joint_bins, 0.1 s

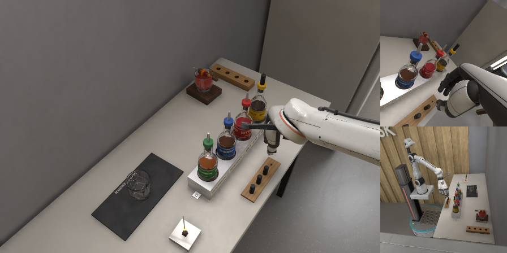R joints 21 -5 123 -53 47 57, 499 -253 157, 0 -1 -100, 44 -90 1, 21, tips 21 45 177, 34 88 178, 9 88 178, -14 57 93, -30 55 84. Torso joints 409. Base. Camera 318 362 916, 42 -52 -74, -79 -61 -3

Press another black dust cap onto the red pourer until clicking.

129 132 134 124 119 137 40 128 128 128 128 128 128 128 128 128 128 128 128 128 128 128 128 128 128 128
